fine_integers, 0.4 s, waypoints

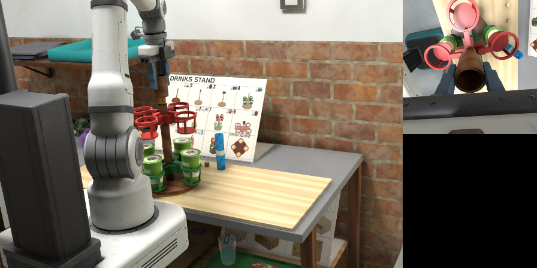R 494 198 345, 0 0 -100, 100 -8 0, 43. Camera -749 -794 714, 78 54 -32, 54 -84 -8
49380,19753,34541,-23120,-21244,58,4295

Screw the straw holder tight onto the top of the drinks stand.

49456,19680,34520,-29428,-10908,50,5795
